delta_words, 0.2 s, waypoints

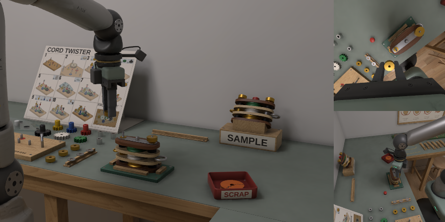R -150 279 1082, -1 100 1, 46 1 -89, 26. Camera 435, 0 25 97, 100 -1 0

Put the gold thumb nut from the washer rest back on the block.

R right 29 down 1 near 8 ccw 5 tipright 1 close 26
